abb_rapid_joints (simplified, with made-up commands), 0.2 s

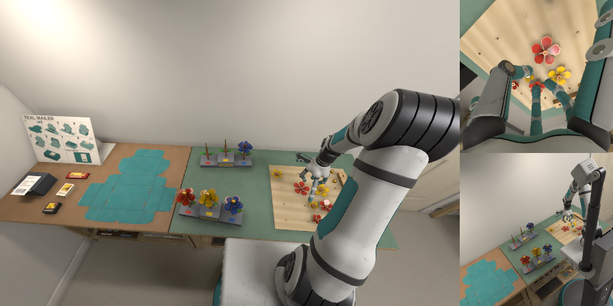R joints 23 28 116 1 36 63, 494 -177 154, 0 1 -100, 6 -100 -1, 31, tips 0 -23 146, 113 -37 129, 14 19 146, -14 19 146, -112 -37 129. Torso joints 802. Base. Camera 19 191 894, 64 4 -76, 7 -100 0
MoveAbsJ [22.6,28.1,116.3,0.9,35.6,63.1], v10, fine, tool0;
g_MoveTo 30.9;
Set_thumb [0.0,-23.4,146.2];
Set_index [112.6,-36.6,129.2];
Set_middle [13.8,19.1,146.3];
Set_ring [-14.0,18.8,146.3];
Set_little [-112.3,-36.7,129.1];
Set_torso [802.1];
Set_base [0.0,0.0,0.0];

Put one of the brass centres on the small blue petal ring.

MoveAbsJ [28.8,29.1,117.3,0.3,33.6,57.3], v300, fine, tool0;
g_MoveTo 31.5;
Set_thumb [0.0,-23.7,146.3];
Set_index [112.6,-36.2,129.3];
Set_middle [14.1,19.3,146.4];
Set_ring [-14.3,19.0,146.5];
Set_little [-112.9,-36.7,128.6];
